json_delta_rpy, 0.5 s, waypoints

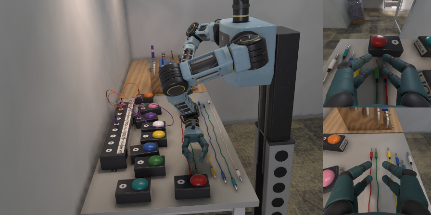R 272 -429 126, -1 -75 -66, -100 0 0, 22, tips 19 -19 131, 19 19 131, -19 19 131, -19 -19 131. L 267 204 75, 0 85 -53, 100 1 0, 21, tips 19 19 131, 19 -19 131, -19 -20 131, -19 19 131. Base. Camera 355 1197 705, 3 -92 -38, -100 0 -8

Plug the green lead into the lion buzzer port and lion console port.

{"right": {"position": {"x": 0.5, "y": -109.7, "z": -46.6}, "rotation": {"roll": -9.0, "pitch": -0.2, "yaw": 0.5}, "thumb": {"thumb_x": 0.0, "thumb_y": 0.5, "thumb_z": -0.3}, "index": {"index_x": 0.0, "index_y": -0.2, "index_z": 0.0}, "middle": {"middle_x": 0.0, "middle_y": 0.4, "middle_z": 0.0}, "ring": {"ring_x": 0.0, "ring_y": 0.1, "ring_z": 0.0}}, "left": {"position": {"x": -1.3, "y": 0.9, "z": -6.7}, "rotation": {"roll": 0.0, "pitch": 0.1, "yaw": 0.3}, "thumb": {"thumb_x": 0.0, "thumb_y": -0.1, "thumb_z": 0.0}, "index": {"index_x": 0.0, "index_y": 0.2, "index_z": -0.1}, "middle": {"middle_x": 0.0, "middle_y": 0.0, "middle_z": -0.1}, "ring": {"ring_x": 0.0, "ring_y": 0.0, "ring_z": -0.2}}, "base": {"forward": -0.1, "left": -0.1, "turn_left": 0.0}}
